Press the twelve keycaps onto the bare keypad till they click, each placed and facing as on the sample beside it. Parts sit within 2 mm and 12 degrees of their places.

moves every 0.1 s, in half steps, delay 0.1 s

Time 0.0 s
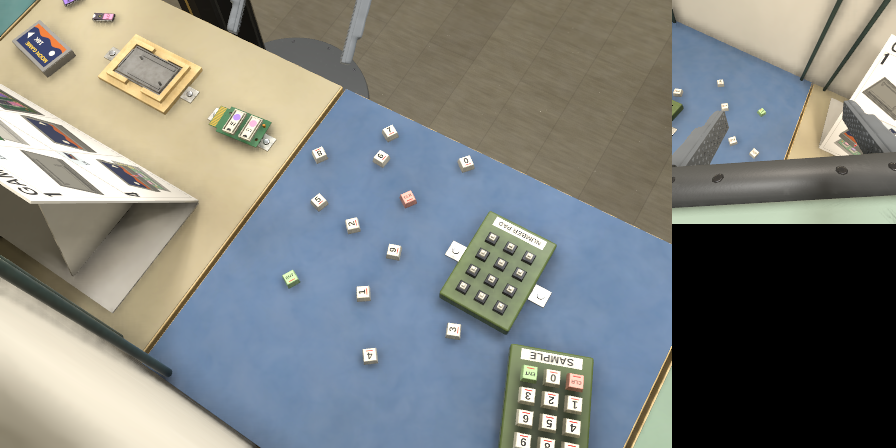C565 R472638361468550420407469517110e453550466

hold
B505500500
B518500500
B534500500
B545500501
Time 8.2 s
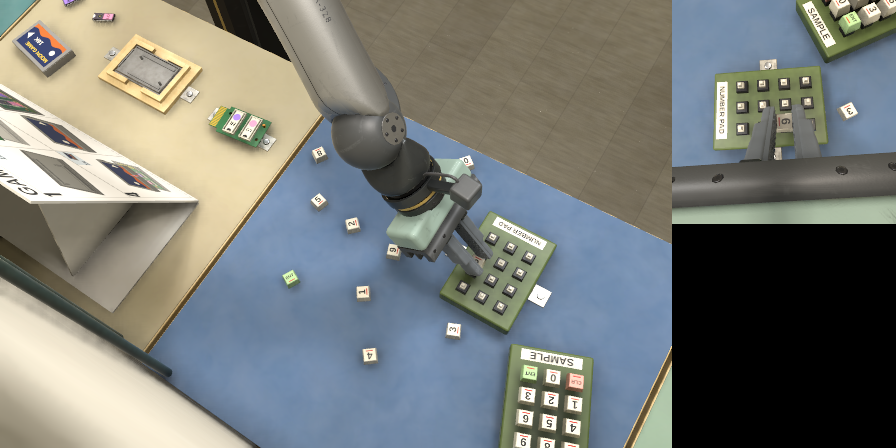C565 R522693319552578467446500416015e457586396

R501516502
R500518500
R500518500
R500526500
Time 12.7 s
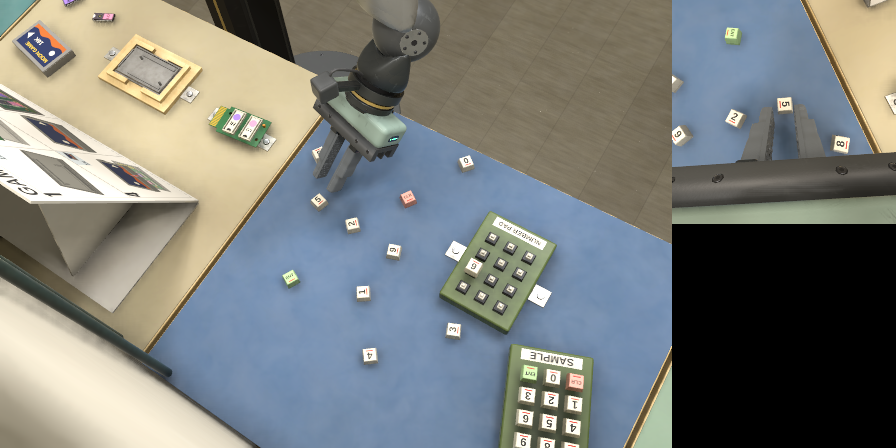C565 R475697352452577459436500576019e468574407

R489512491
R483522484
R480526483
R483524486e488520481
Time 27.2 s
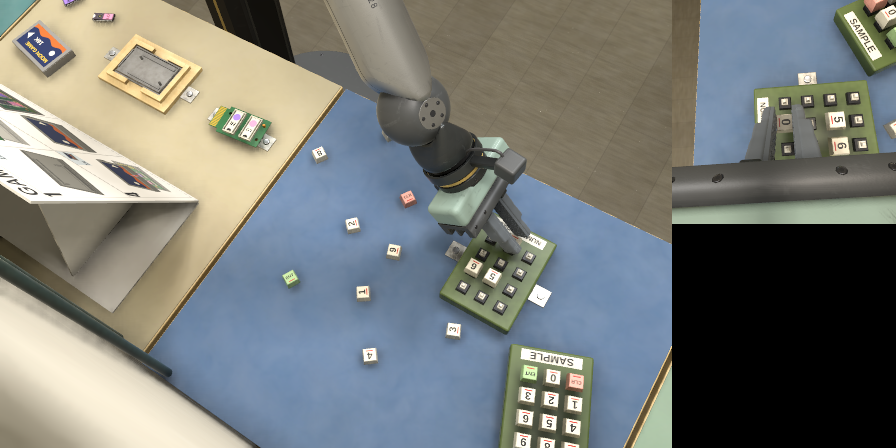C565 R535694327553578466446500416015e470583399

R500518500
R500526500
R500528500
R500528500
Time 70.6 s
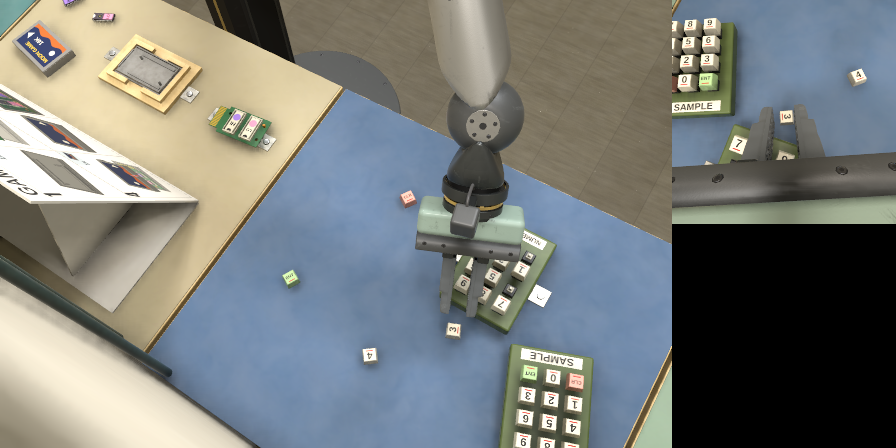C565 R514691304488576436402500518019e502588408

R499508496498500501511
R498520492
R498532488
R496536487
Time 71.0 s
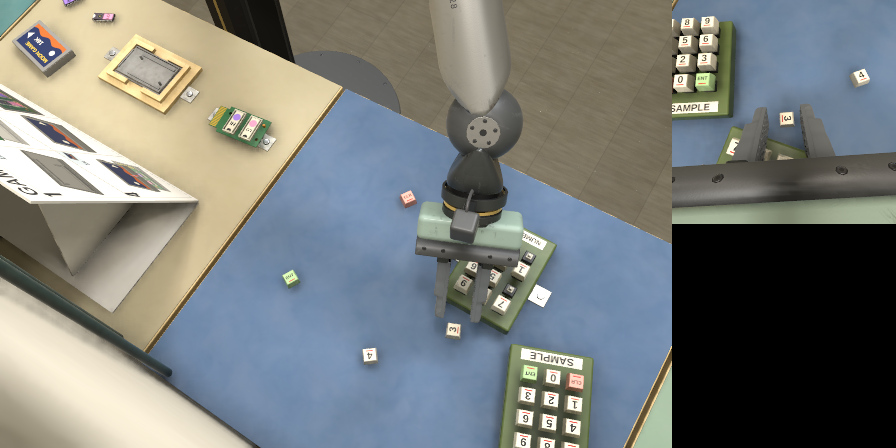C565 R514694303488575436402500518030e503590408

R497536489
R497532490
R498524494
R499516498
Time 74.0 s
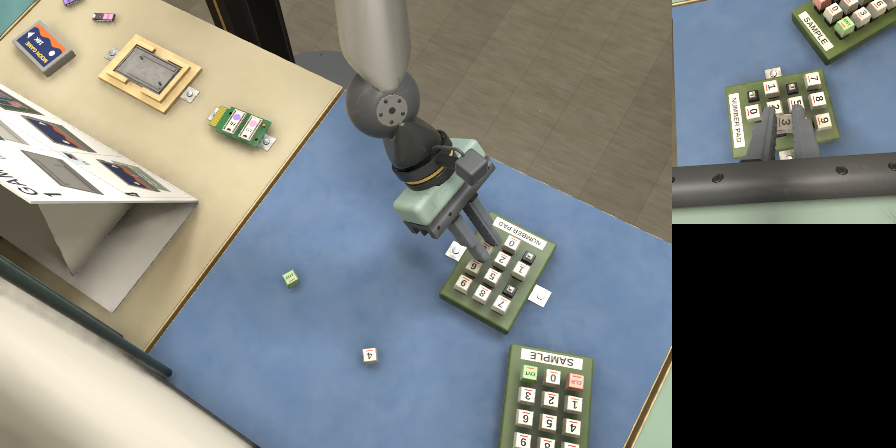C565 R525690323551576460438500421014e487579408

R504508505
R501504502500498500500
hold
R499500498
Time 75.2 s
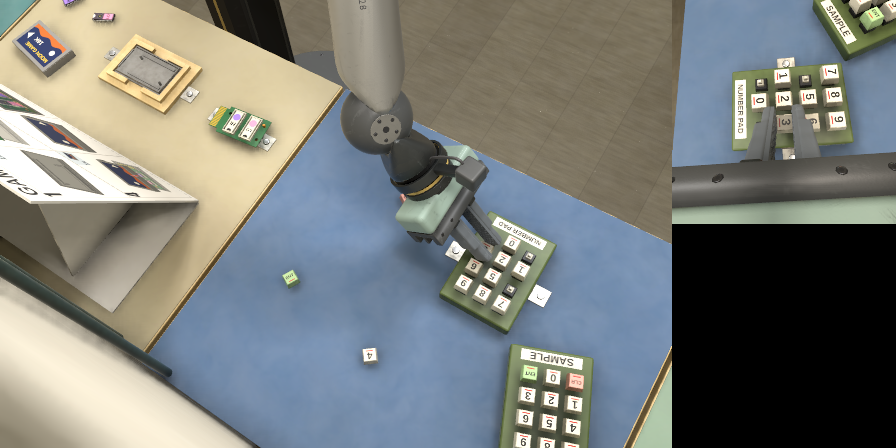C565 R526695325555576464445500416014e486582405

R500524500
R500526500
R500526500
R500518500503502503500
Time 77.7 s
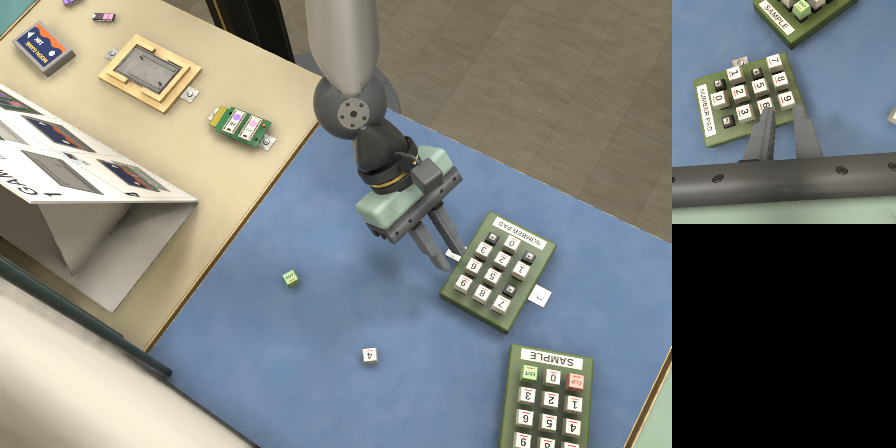C565 R512690318543576451424500435017e483578408

R424502443498556501500
R427506445498554501500
R437518452500546500500
R448528459500536500500
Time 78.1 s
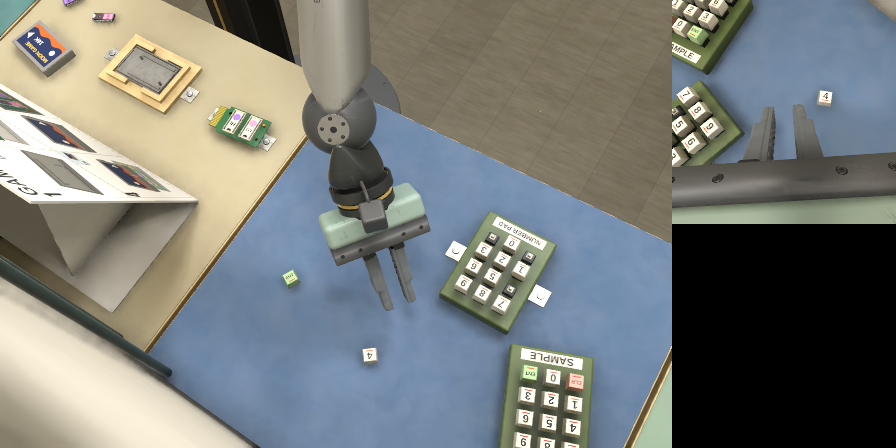C565 R496690306519576437404500471017e484581405

R467528474498524501500
R486522488498512501500
R494510495
R495504497501502502500
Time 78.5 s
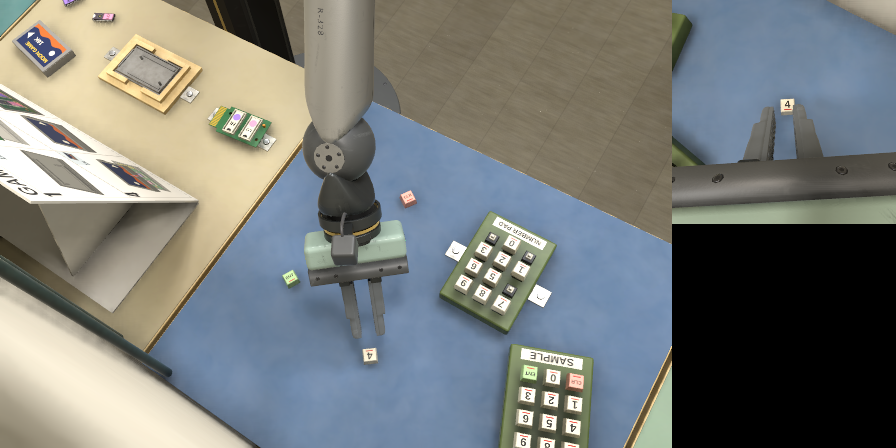C565 R488696300507575435401500490017e489587402

R500500500
hold
R499500498500500500514
R501508489
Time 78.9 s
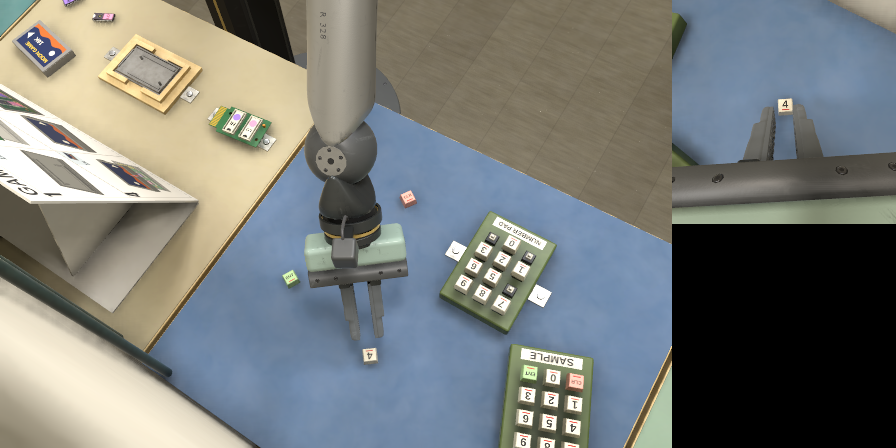C565 R487697300506576435400500491017e489588401

R501516481
R501524477
R503524476
R501520483
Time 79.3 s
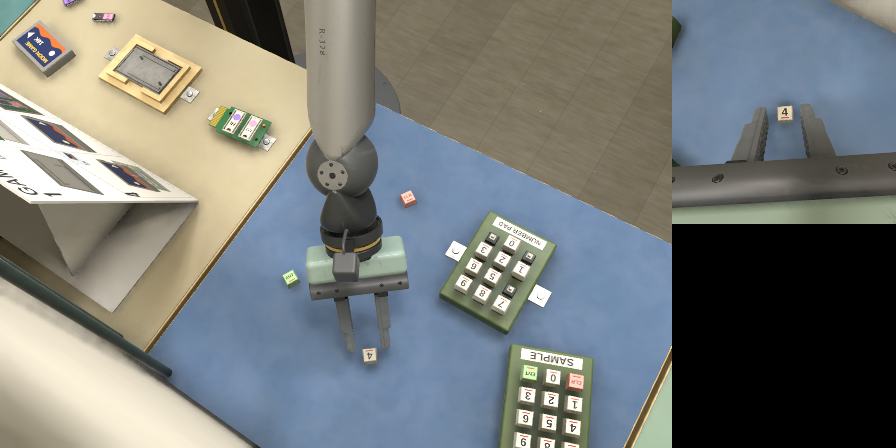C565 R488700296506576435400500491031e487591398

R502514491
hold
R500502500
hold
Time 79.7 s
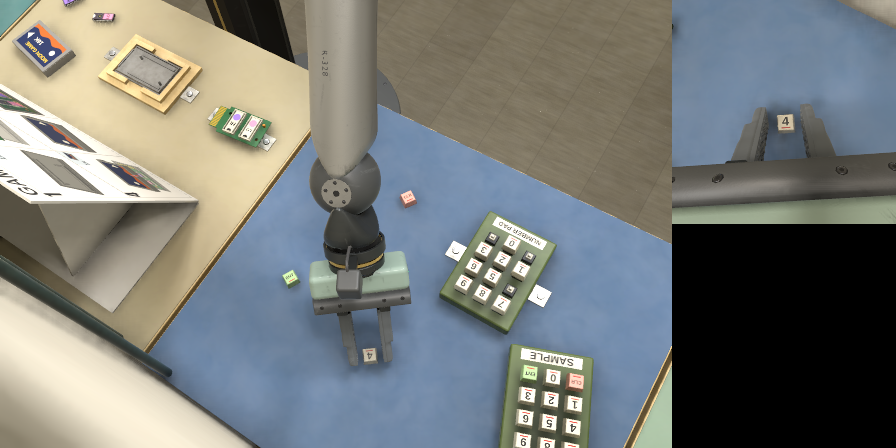C565 R488703294506576435400500491031e487595396

hold
R500500500500500500470
hold
hold
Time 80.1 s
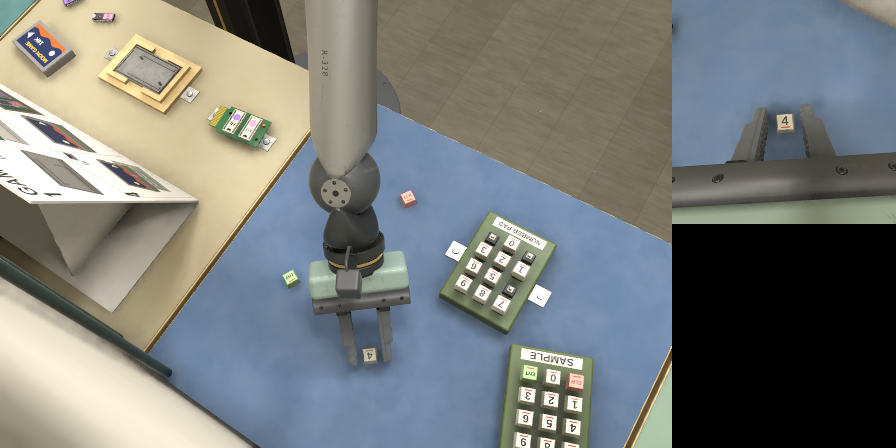C565 R488703294506576435400500491022e487595396

hold
R500498500
R500490500
R502478501500502500500
R509462503500506500500
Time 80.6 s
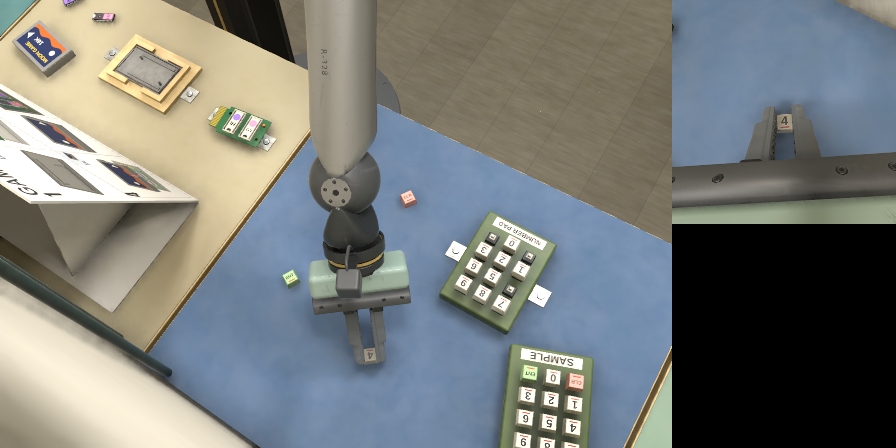C565 R488702294506576435400500491014e486594396

R521452508502510499500
R548452519504520499500
R569458529506532500500
R593474539504540501500
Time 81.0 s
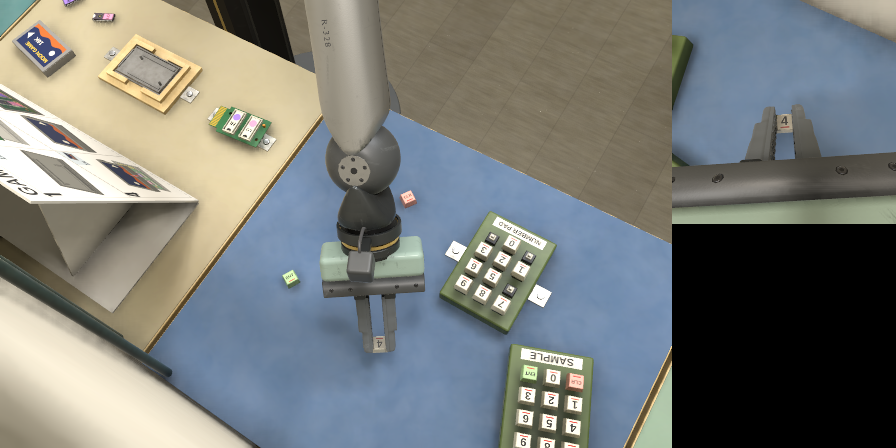C565 R493693296500576435400500500014e483587400

R598486541502546501500
R603496542500546500500
R598500541498546501500
R587506539497540503500
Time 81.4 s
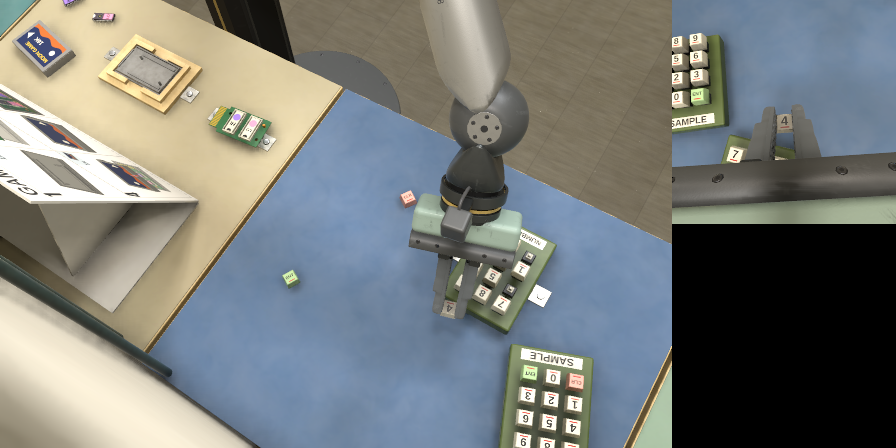C565 R514689305480578440405500532014e498588406

R572510531495532504500
R543512518497520503500
R521510508498510501500
R505506503
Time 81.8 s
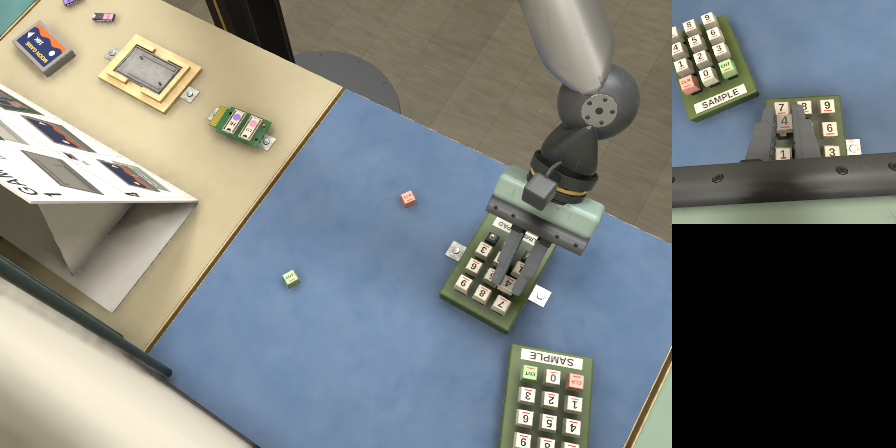C565 R530691312465576445416500554014e511597409

hold
hold
hold
R502508499
R504514501500498500500
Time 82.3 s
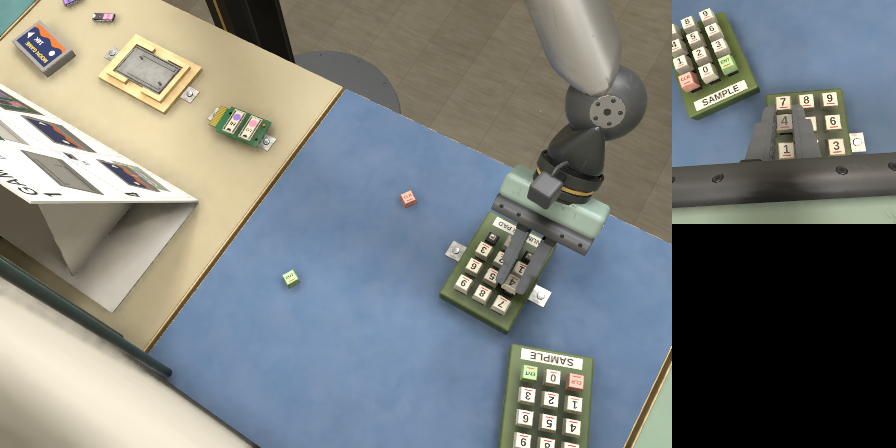C565 R530691312464575445416500555014e512597409

R504516501
R500514500
R499514498
R500516500
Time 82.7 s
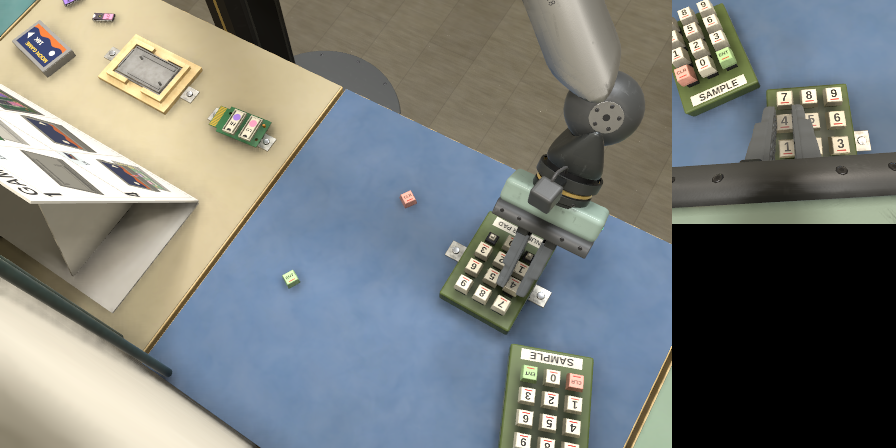C565 R531694312464575445416500554014e513599408

R502520499
R502526499
R502526499
R502524499
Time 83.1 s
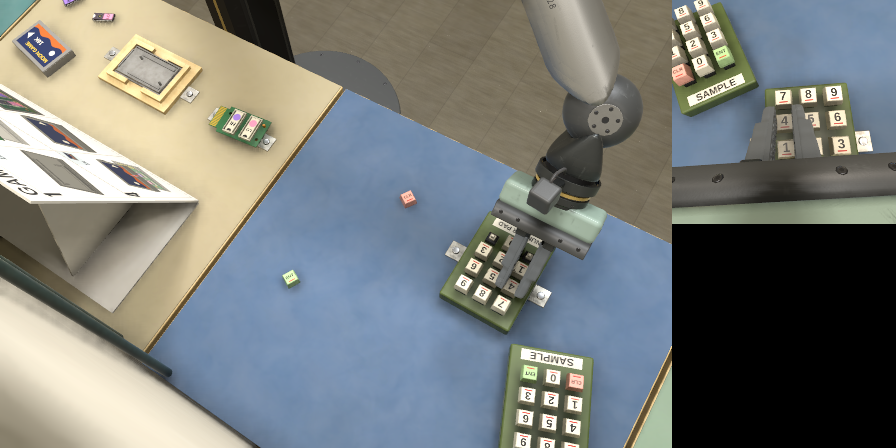C565 R531695312464574444416500555014e514600408

R502512499
R502500499
R502498499
hold
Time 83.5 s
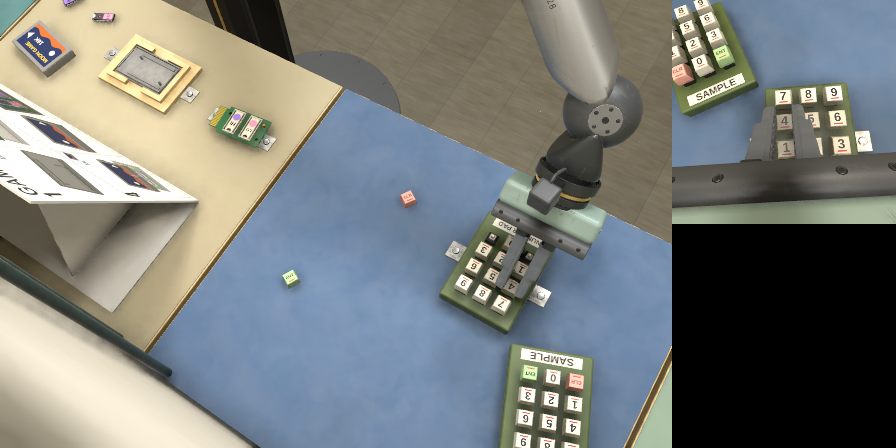C565 R531695312464575445416500554014e513600408

hold
R502498499500500500510
hold
hold
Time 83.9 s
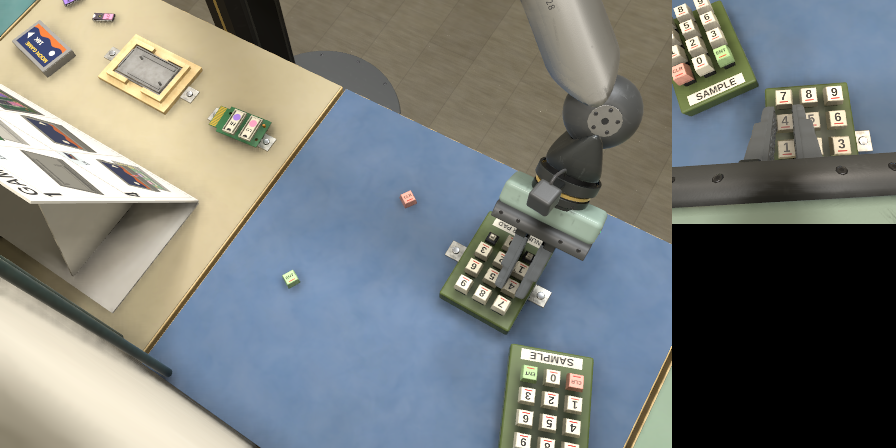C565 R531695312465575445416500554024e513600408

hold
R497498505
R500496508501500502493
R502494514
R511490516
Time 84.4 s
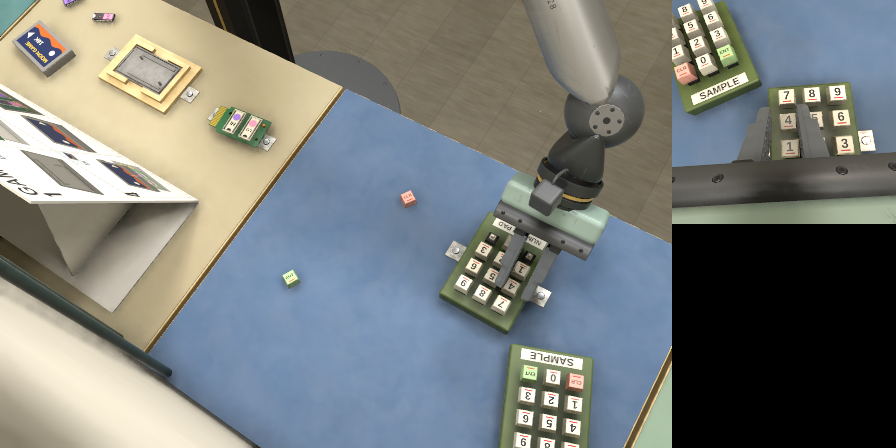C565 R531695312464575445416500554017e513600408

R512484519502502499500
R511474522
R492478521500508500500
R475484535500516500500
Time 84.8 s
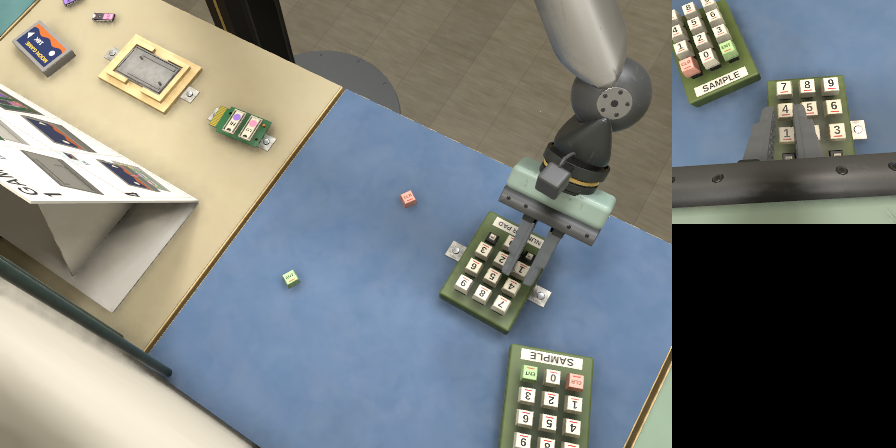C565 R533692315464575445416500554017e514596411

R460490556502526499500
R440496577502538499500
R429502590502546499500
R427506597502548499500
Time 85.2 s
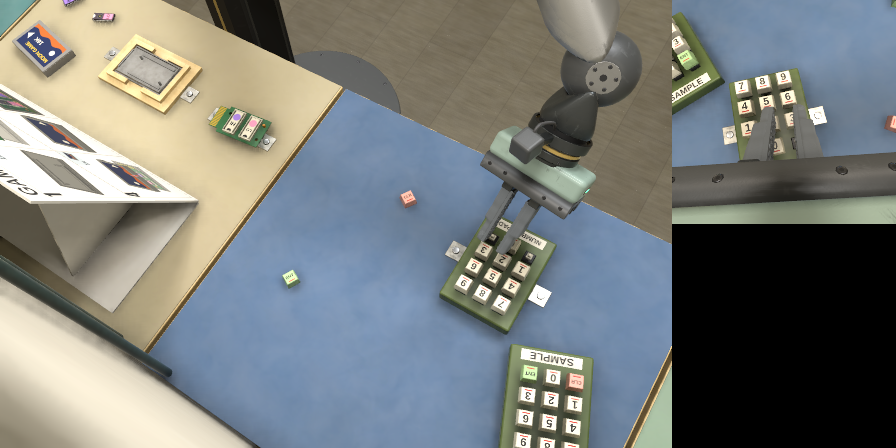C565 R524690327455576453428500569017e513590416

R430514592502544499500
R441524581501538498500
R457530557502528499500
R476528530502518499500
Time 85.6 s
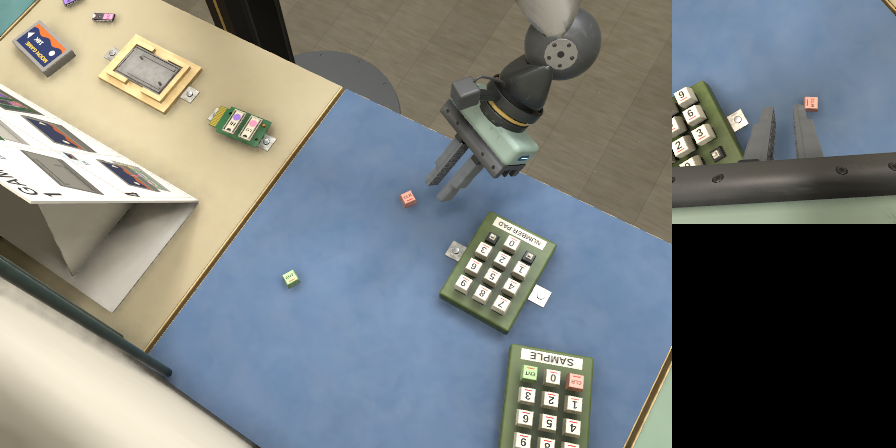C565 R509693346444577470454501589017e512584421

R490520516
hold
hold
hold
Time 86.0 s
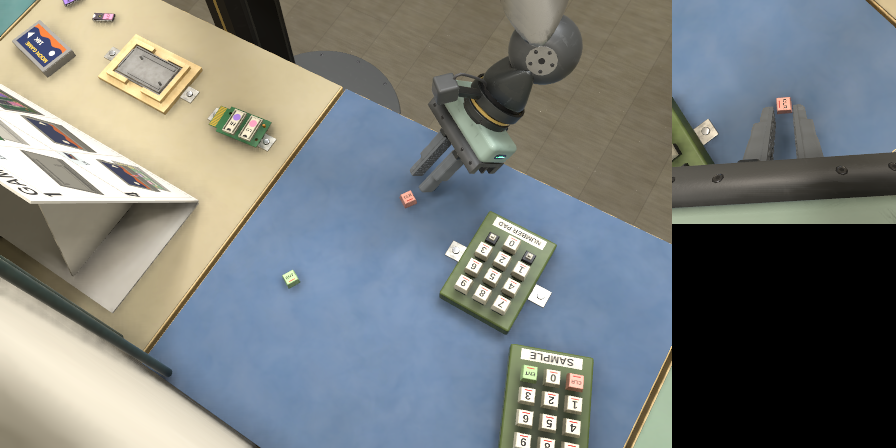C565 R506697351442577475461500592017e513585420

R490508495500500500513
R481518491
R476524489
R480524489
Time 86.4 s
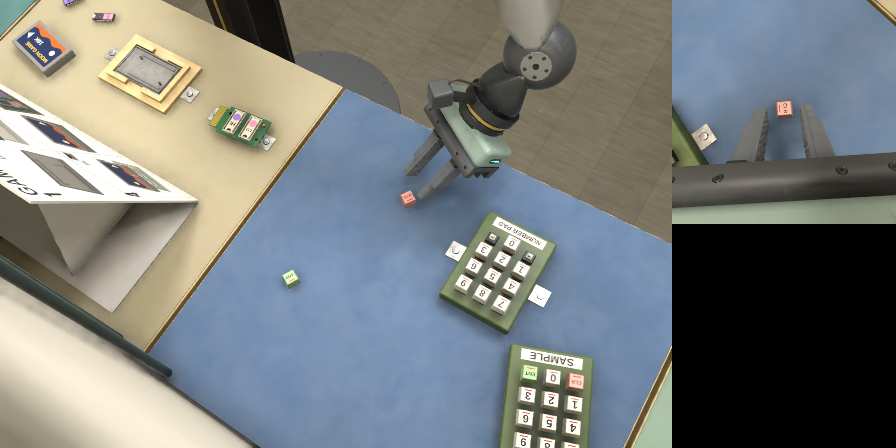C565 R504699350442577475461500592030e512586419

R485518492
R493514496
hold
hold
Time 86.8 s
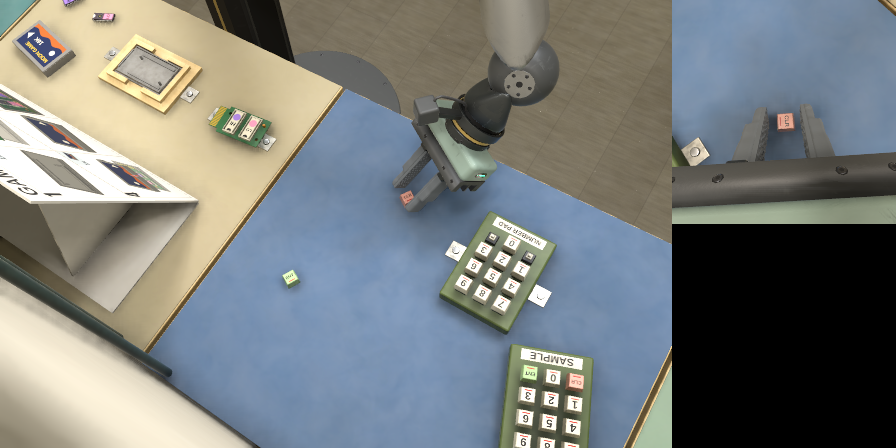C565 R500703348442577475461500592030e513588417

hold
R498500501500500500470
hold
hold
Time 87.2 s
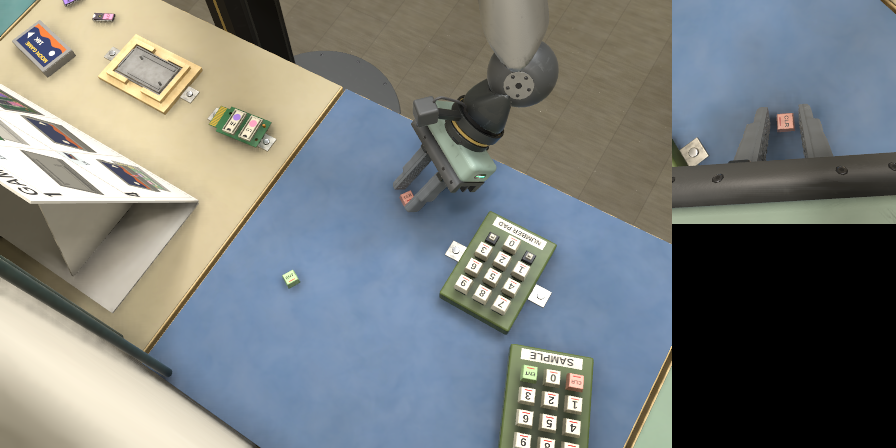C565 R500703348442577475461500592015e513588417

hold
R500494500
R500484500
R502470499500498500500
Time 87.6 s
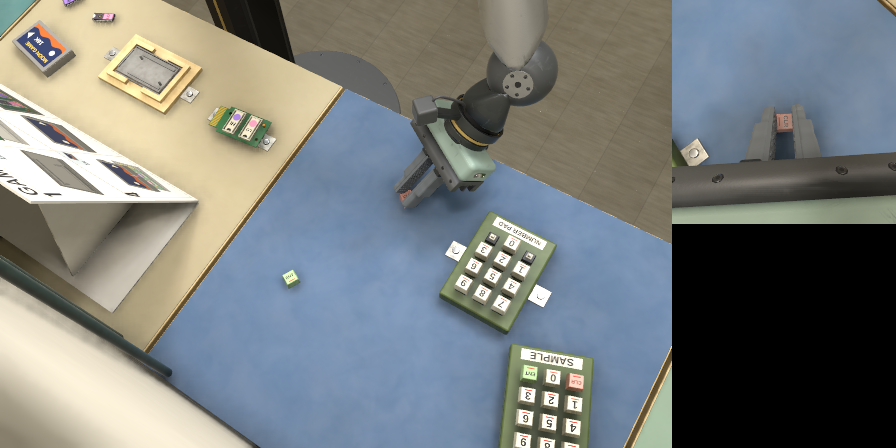C565 R500702348442577475461500592015e512588417

R503458497502492499500
R507452494501480498500
R512454490503468495500
R517466487505456494500
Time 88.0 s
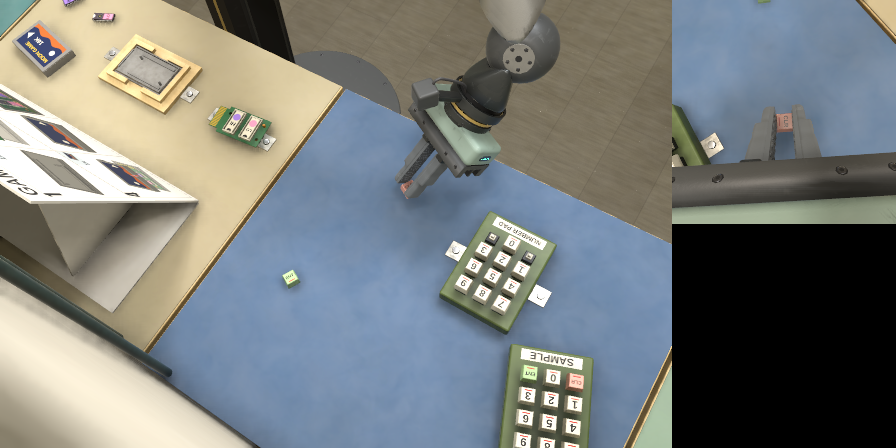C565 R501693347446578470451500587015e509581420

R520482484505446494500
R524494482505442494500
R528498481505442496500
R530500481505442496500
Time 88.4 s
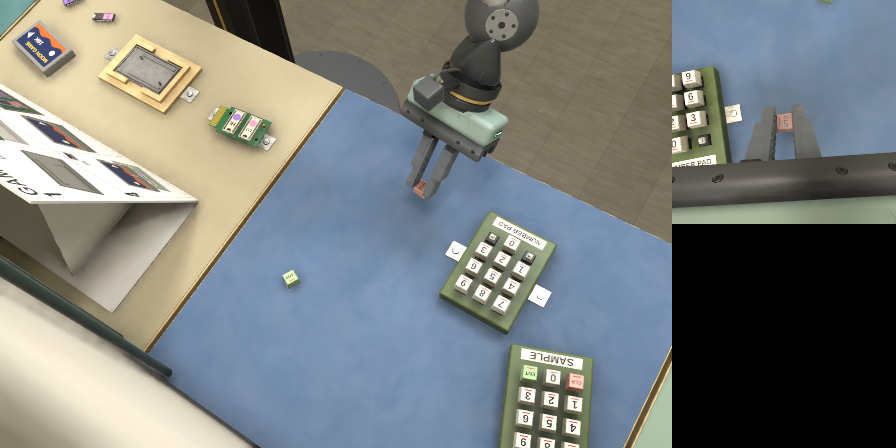C565 R506689344465582454421500561015e503574424

R532500480503442497500
R533500478501442498500
R535502477502444499500
R537500476502444499500
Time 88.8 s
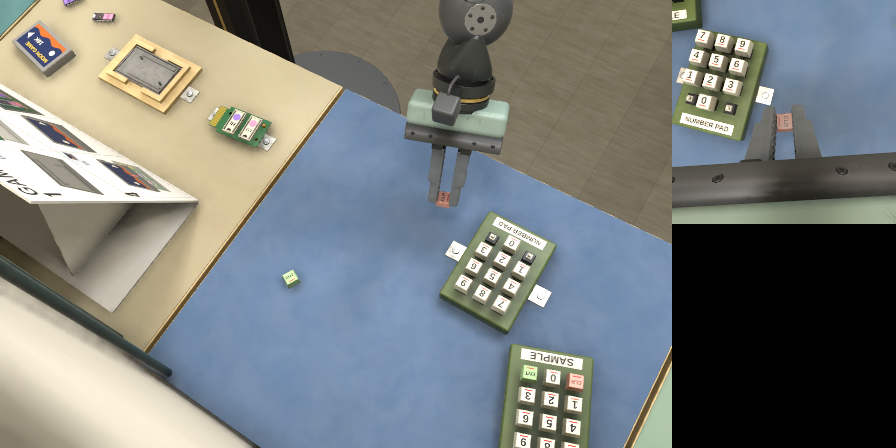C565 R513689339488583446402500521015e499571425

R539498476499442498500
R541498475498442499500
R542500475496442499500
R544500474495442497500e479512471
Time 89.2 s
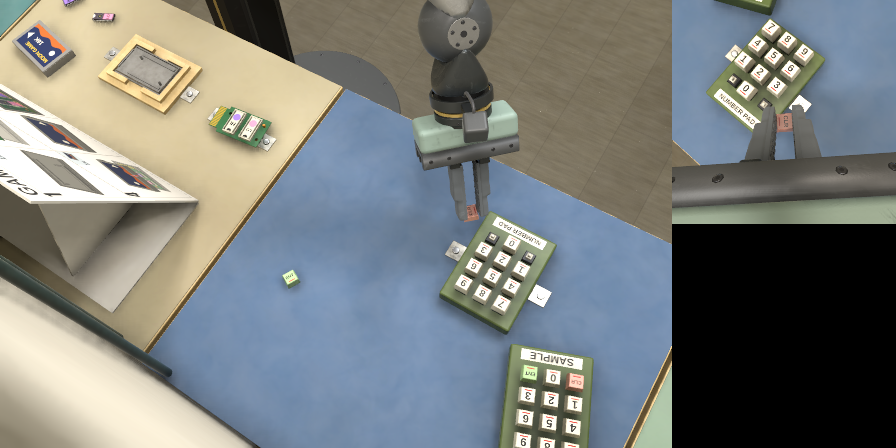C565 R522689334512583445403500477015e495571421

R546498474495442497500e470516463
R543498470494442495500
R548500473494442495500
R544500472494448493500
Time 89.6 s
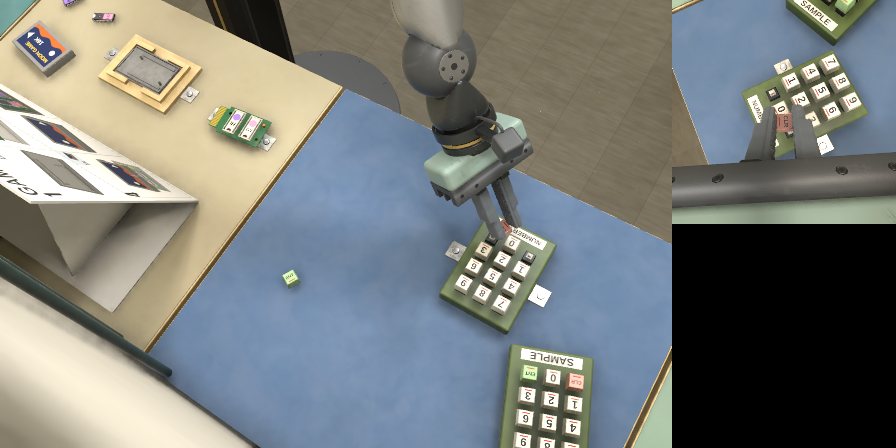C565 R532689328537580453422500437015e490575414

R537506476496456495500
R528510483496468495500
R516510491497482497500
R507506496
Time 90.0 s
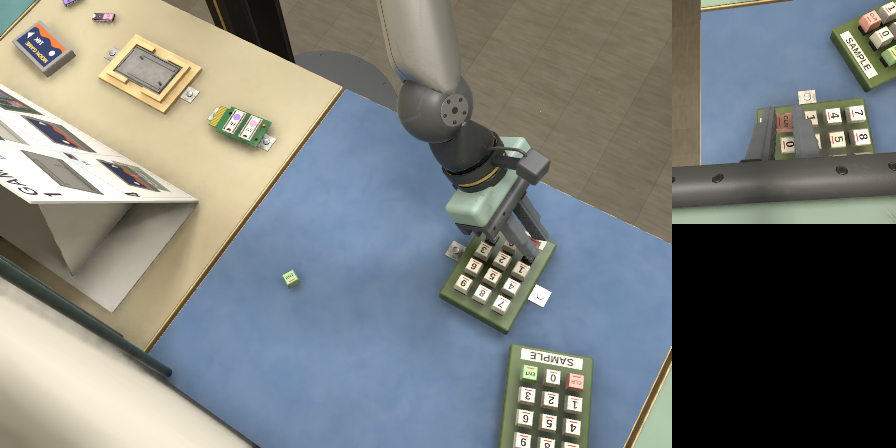C565 R539691324552577464444500417015e490582407

R503504497500498500500
R499502498
hold
hold
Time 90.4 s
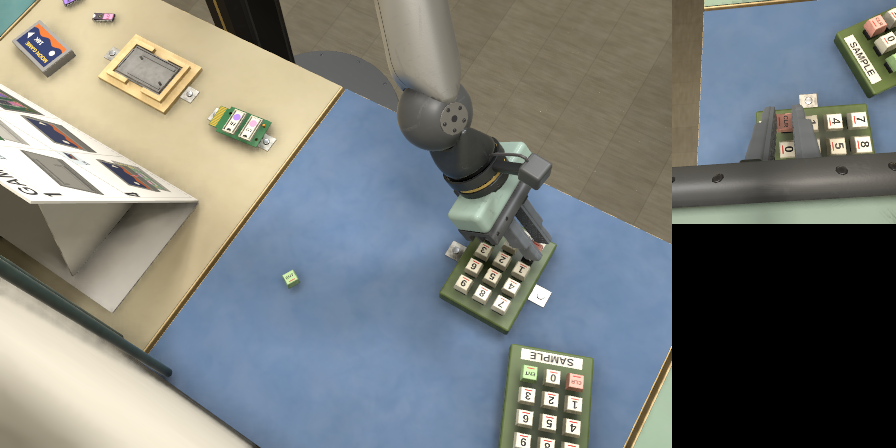C565 R540692323553577465445500416015e490583406

hold
R500506500
R500512500
R498516501
R498514501
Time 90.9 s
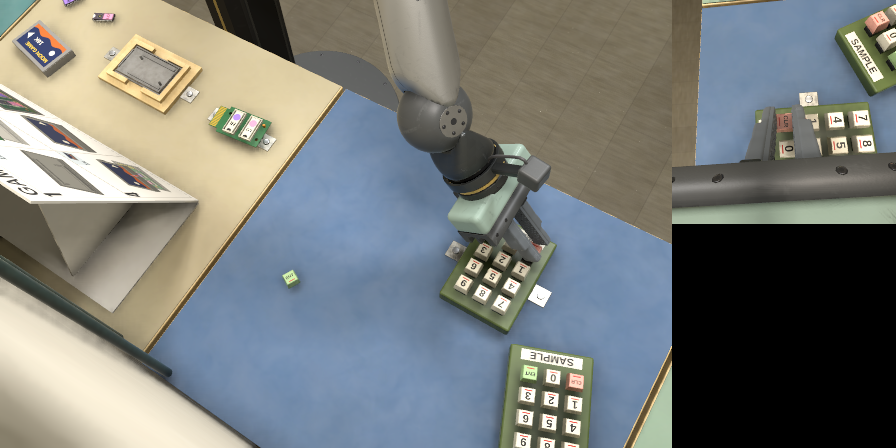C565 R540693323553577465445500416015e490584405

R500516500
R502518499
R500518500
R500526500
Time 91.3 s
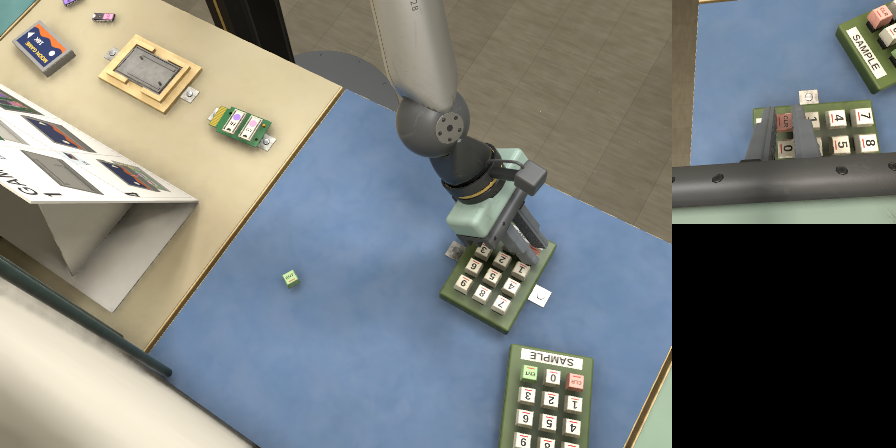C565 R540695323554577465445500416014e489585404

R501528502
R501526502
R500512500
R500500500
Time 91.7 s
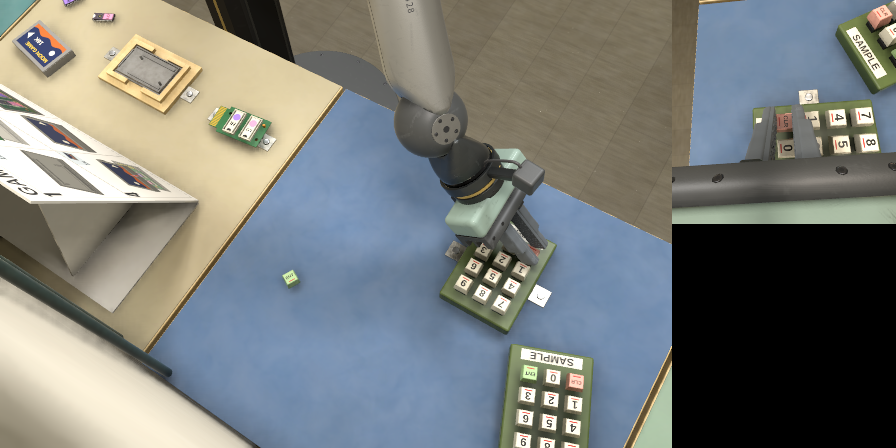C565 R540696323554576464445499416014e488585403

R500498500
hold
hold
R501498502500500500510
hold
